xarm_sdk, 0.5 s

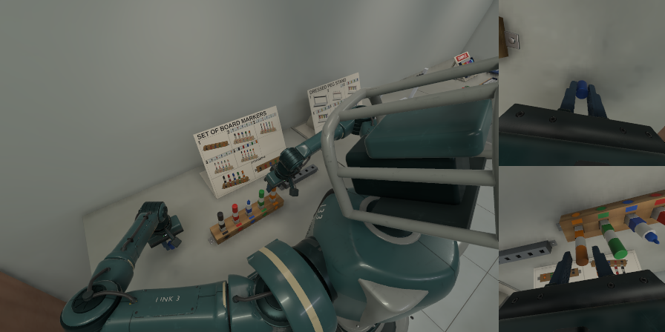R 407 -57 128, 31 1 -95, -2 100 0, 39. L 447 368 40, 0 0 -100, -2 100 0, 20. Base. Camera -17 331 811, 59 -38 -71, -54 -84 0
right.set_servo_cartesian([407.1, -57.4, 127.6, 179.9, 17.8, -178.7])
right.set_gripper_position(298)
left.set_servo_cartesian([446.9, 368.0, 40.2, 179.9, 0.0, -178.8])
left.set_gripper_position(156)
base.move(0.0, 0.0, 0.0)

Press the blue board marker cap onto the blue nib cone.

right.set_servo_cartesian([403.7, -80.1, 167.3, 178.8, 15.7, -183.2])
right.set_gripper_position(324)
left.set_servo_cartesian([435.2, 274.5, 135.0, 179.9, 0.0, -178.8])
left.set_gripper_position(110)
base.move(-0.1, 0.0, 0.0)
